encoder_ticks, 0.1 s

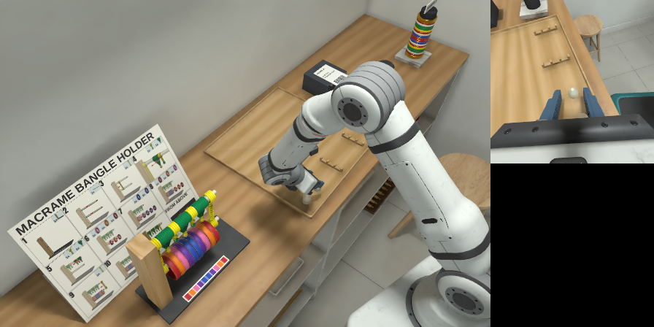R joints -15 43 115 -59 53 -28, 529 -35 71, 3 -70 -71, -100 -4 -1, 38. Torso joints 518. Base. Camera 15 547 1015, 54 -36 -76, -56 -83 0
1879,2534,3351,1375,2656,1733,38,518,0,0,2048

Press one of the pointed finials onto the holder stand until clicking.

1888,2553,3352,1355,2642,1754,38,518,0,0,2048
